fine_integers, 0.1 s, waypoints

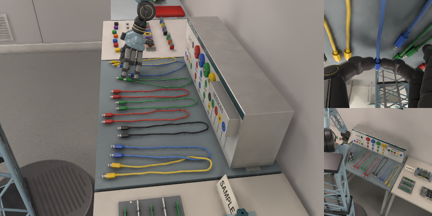R 543 52 889, -42 5 -91, -19 -98 4, 9, tips 0 -18 158, 30 100 174, 0 14 161, -30 99 175. Camera 34 -1026 1566, 44 65 -62, 84 -54 3
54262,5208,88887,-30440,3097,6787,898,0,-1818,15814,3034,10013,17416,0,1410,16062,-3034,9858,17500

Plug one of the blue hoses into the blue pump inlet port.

54587,4338,90413,-30474,1563,6315,0,0,-605,15192,3034,9751,17501,0,-577,14932,-3034,9619,17613
